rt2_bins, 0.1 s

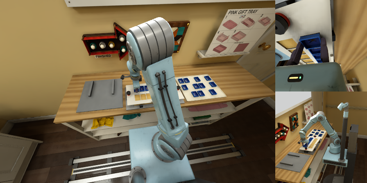R 472 127 71, 2 -2 -100, 100 0 2, 49. Base. Camera 13 175 614, 59 -8 -80, -13 -99 0

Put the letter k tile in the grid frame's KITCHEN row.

0 128 128 127 128 128 128 94 128 128 128
